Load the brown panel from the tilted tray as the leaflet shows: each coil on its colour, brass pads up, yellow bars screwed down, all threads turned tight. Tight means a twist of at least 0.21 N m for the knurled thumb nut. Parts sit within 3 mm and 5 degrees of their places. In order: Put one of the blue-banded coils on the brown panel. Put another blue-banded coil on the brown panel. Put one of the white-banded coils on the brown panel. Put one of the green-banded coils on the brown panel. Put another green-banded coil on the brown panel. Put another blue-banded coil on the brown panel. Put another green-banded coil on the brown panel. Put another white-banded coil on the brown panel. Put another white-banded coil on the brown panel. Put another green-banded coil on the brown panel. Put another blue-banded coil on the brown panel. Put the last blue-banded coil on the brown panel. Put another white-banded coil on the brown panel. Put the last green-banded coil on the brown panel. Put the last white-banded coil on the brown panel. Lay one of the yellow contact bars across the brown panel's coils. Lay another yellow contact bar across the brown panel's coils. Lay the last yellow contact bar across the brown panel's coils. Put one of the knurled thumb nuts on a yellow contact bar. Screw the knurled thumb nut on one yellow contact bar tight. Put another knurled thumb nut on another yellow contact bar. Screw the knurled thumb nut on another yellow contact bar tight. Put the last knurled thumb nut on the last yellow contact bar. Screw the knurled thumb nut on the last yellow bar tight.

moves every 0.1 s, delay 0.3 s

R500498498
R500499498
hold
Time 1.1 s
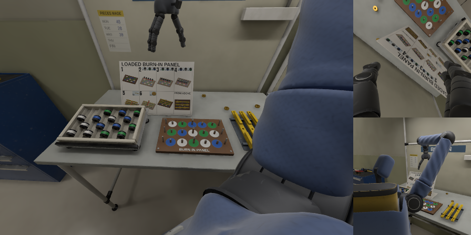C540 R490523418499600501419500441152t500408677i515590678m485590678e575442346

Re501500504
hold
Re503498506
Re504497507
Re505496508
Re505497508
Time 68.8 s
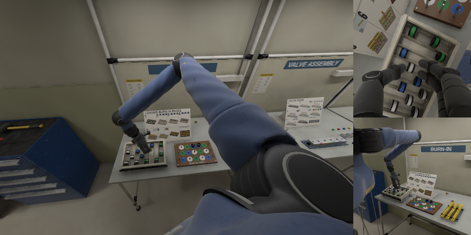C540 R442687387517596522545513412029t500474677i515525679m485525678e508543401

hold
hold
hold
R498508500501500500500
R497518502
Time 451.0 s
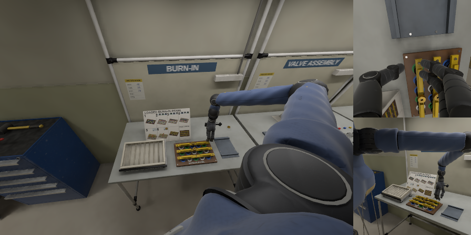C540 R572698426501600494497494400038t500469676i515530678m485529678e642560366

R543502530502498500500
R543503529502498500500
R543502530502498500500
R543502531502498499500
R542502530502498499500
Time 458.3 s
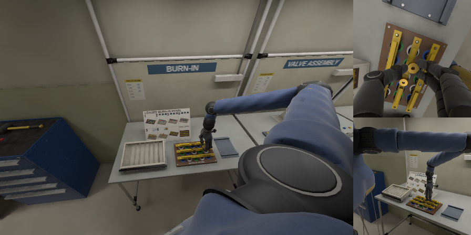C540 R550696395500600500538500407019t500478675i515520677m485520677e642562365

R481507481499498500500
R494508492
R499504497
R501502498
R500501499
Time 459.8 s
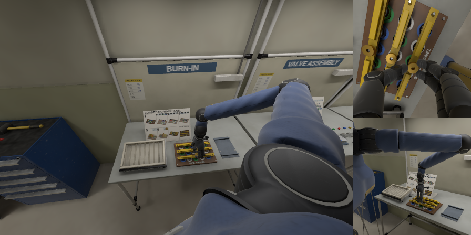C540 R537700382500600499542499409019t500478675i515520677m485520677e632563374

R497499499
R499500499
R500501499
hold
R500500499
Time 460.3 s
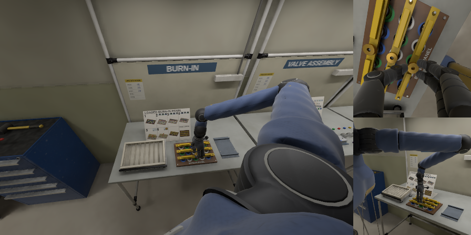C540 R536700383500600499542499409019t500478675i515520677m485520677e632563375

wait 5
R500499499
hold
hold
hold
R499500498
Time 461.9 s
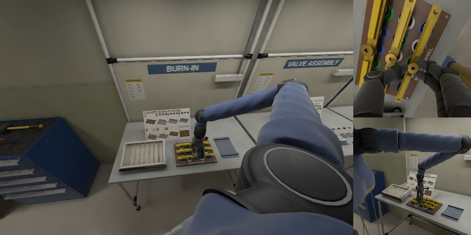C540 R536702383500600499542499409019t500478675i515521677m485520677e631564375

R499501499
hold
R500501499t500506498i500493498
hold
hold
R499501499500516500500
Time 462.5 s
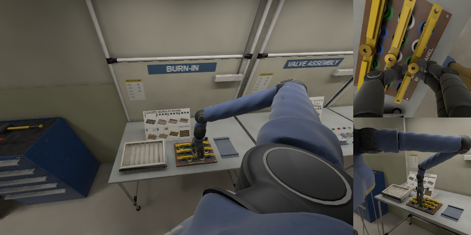C540 R536703383500600499542499409019t500479675i515521677m485520677e631564376

R500501499500533500500
R500501499500540500500
R500500498501538500500t500505499i500495499m500495499
R499500498501524500500t500502500i500498500m500498500e501499499
R499501498500509500500t500499500i500501500m500501500
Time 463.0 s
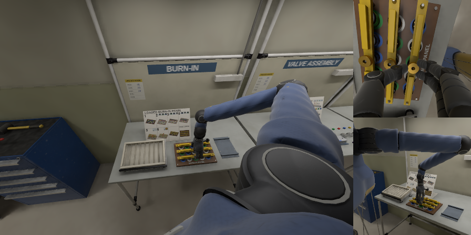C540 R536703383500600499505499400019t500479675i515521677m485520677e631565375

Rt500498500i500503500m500503500
Rt500497500i500503500m500503500
hold
hold
Rm500502500
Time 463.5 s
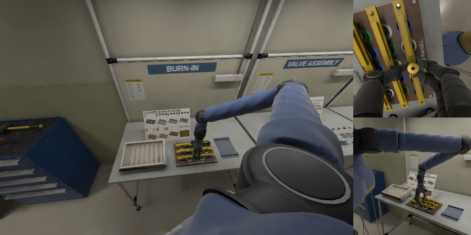C540 R536703383500600499484499401024t500476676i515523677m485522677e631565375

R500497499t500499500i500501500m500502500
R500491499t500498500i500502500m500502500
R499485499500497500500t500503501i500497501m500497501
R499488498500480500500
R499495498500462500500i500496500m500496500
R499499498500453500500t500501500i500499500m500499500
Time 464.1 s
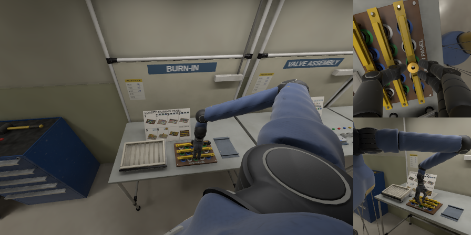C540 R536700383500600499486499401028t500474676i515525678m485524678e632564374

R499499499500452500500t500504499i500496499m500496499e500498501
R499499499500452500500t500502499i500498499m500498499
R499498498500452500500t500506498i500496499m500496499
R499498497500452500500t500501500i500499500m500499500
R499498498500452501500t500501500i500499500m500499500e502497499
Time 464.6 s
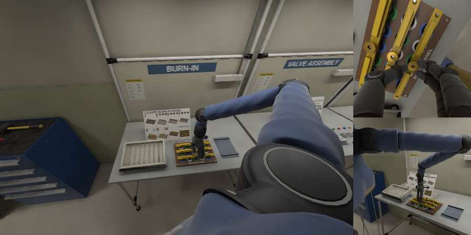C540 R536700383500600499562499422018t500479676i515519678m485519678e631564375

R500499498500451501500t500504499i500497499m500496499
R500499498500451500500t500499500i500501500m500501500
R500499498500452500500t500502500i500498500m500498500
R499498498500452500500t500497501i500501501m500501501
R500498498500452501500t500498501e501497498
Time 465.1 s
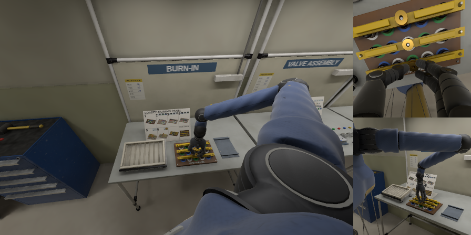C540 R536699382501600500600499501011t500483675i515517677m485517677e631563375

R500499498500452501500
R500499499500452500500
R500498498500464500500
R500498499500484500500
hold
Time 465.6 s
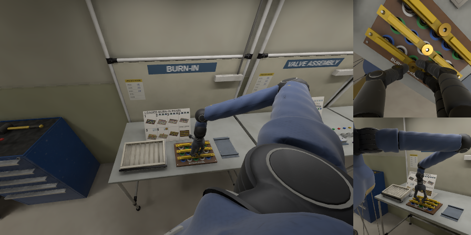C540 R536700382500600501561499579015t500481676i515518678m485518678e631563375

R499499498500500500500
R499498498
R500500498
R502502497
R502502497500512500500
R501501498500532500500
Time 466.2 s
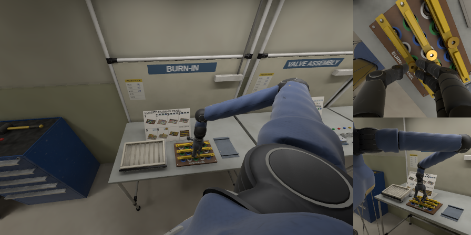C540 R536700382500600501549499587015t500481676i515518678m485518678e631563375

R500501499500544499500e499501501
R499500499500548499500
R499500499501549499500
R500500499501549500500e501498499
R500500499500548500500
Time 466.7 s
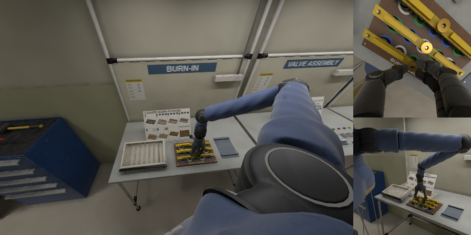C540 R536700382501600500588500547015t500480676i515518678m485518678e631563375

R501500499500548499500t500500501
R501500499500549499500
R500500499500549499500
R501500499500548499500t500501500
R501500499500548499500i500500501
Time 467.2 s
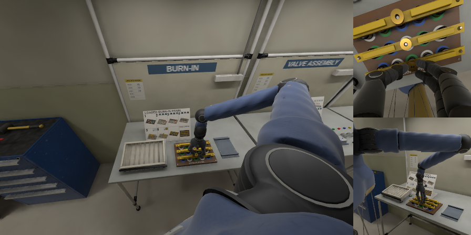C540 R536700382500600500592499461016t500480677i515518678m485518678e632563375

R501501499500549500500e502499498
R501501499501549500500
R501500498500548499500
R501500497500548499500t500501500i500499499
R501501498500549499500
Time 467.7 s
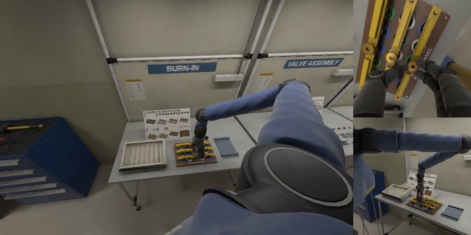C540 R536700383499600500527500404016t500480677i515519679m485518678e633563374

R501501498500549500500t500502499
R501500497500548500500e501499498
R501500497500548500500
R500500497500549500500
R500500497499549500500
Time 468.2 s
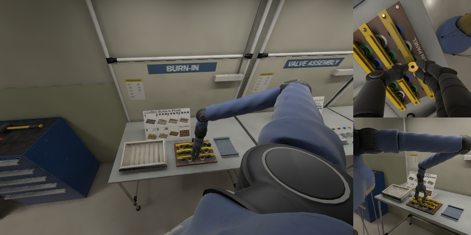C540 R537700383499600500442500419016t500480677i515519678m485518678e633564373

R500500497499548500500
R500500497500548499500t500503500i500499500e502499500
R500500497500549499500
R499500497500549500500
R499500497500548500500
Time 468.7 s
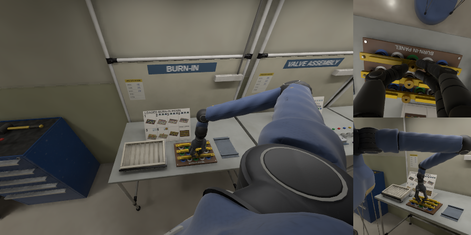C540 R537701382499600500400499494016t500480677i515518678m485518678e633564373

R499500498500548500500
R499500498500549500500t500502499e499499500
R498500498501549500500
R498500498501548500500t500502499
R499500498500548500500i500498499
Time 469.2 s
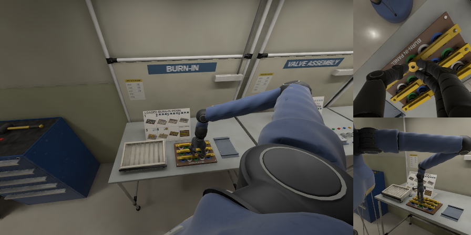C540 R537700382500600500433500574015t500481677i515519678m485518678e633565373

R499500499500540500500
R499500499500521500500
hold
hold
R499496499t500500499i500501500m500501500
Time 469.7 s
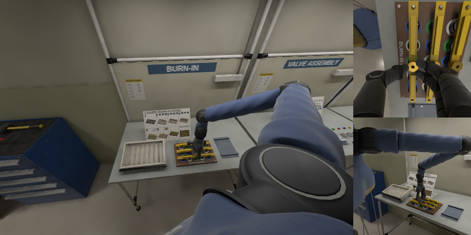C540 R537701382500600500498500600015t500480677i515518678m485518678e633566373

R499494499501497500500m500502500
R500495499500481500500
R500497498500463500500t500498501i500501500e502496499
R500498498500454500500i500501500
R500498499500453500500
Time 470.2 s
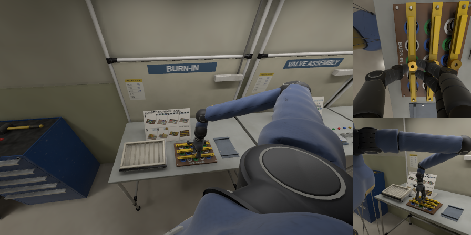C540 R537699382500600500487500599016t500481676i515519678m485520678e634565373

R500499499500453500500
R500498499500452501500
R500498499500452501500
R500499499500453500500e501497500
R500499499500453500500
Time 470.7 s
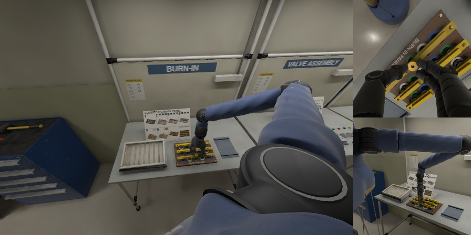C540 R537699382499600500415499553019t500479677i515520678m485520678e634565373

R499498500500453500500
R500499499500453500500
R500499499500452500500
R500498499500452500500e500496501
R499498499500453500500
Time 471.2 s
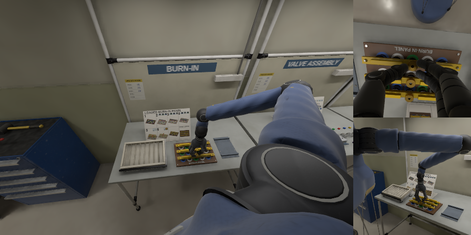C540 R537699382499600500405499468019t500479677i515520678m485520678e634564373

R498498499500453500500
R499499498500452500500
R499499498500452501500
R499499498500453501500
R499498499500453500500
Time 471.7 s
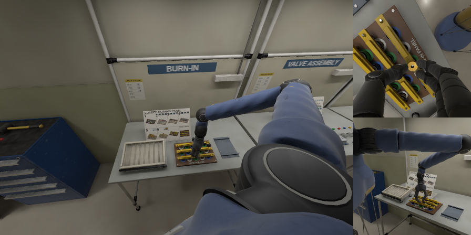C540 R537699382500600500466500406019t500479677i515520678m485520678e633564374

R499498499500453500500e498497502
R499499498500453500500
R499498498500452500500
R499498498500452500500t500501500m500499500
R499499498500453501500t500504499i500498500m500497499
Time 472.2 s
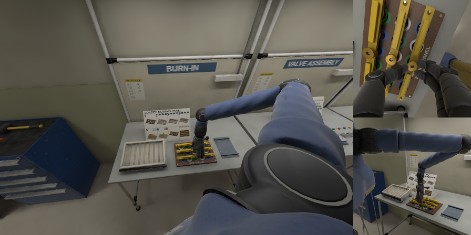C540 R536699382500600499551499414019t500479677i515520678m485520678e632563374

R500499498500453501500t500502500m500498500e501497499
R500498498500453500500t500503499i500498499m500497499
R499498498500453500500t500499500i500499500m500499500
R499499497500452500500
R500499498500452500500
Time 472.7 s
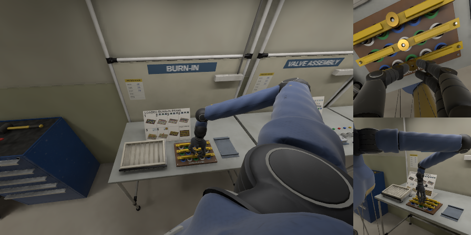C540 R536699382501600500599499486014t500481676i515518678m485518678e632562375

R500498498500453500500
R500498498500453501500e502496498
R500499498500454501500
R500499499500469500500
R500499499500487500500
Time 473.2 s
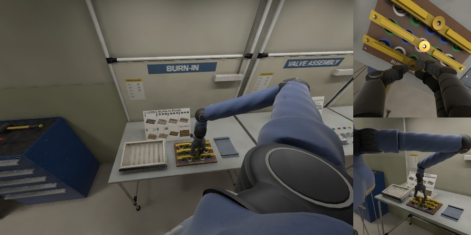C540 R536699382501600500573499568015t500480676i515518678m485518678e632562375

hold
R500498499
hold
R500501499
R499504499500502500500
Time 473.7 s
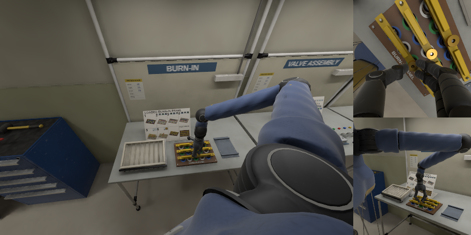C540 R536699382500600501551499586015t500480676i515518678m485518678e632562375

R499503499500516500500
R499500499500535499500
R499500499500546499500t500500501
R499500499501548500500m500501500
R500500499501548500500e502500498
R500500499500548499500i500501500m500499500
